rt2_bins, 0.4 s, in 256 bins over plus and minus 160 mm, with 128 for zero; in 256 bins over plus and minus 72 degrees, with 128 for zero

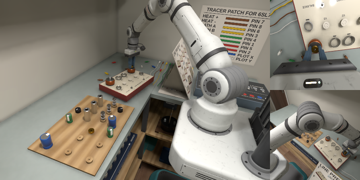R 560 -415 95, 0 0 -100, 27 96 0, 23. Base. Camera 174 556 537, 29 -80 -52, -93 -37 6

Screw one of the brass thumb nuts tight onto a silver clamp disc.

0 128 128 128 128 128 129 166 128 128 128
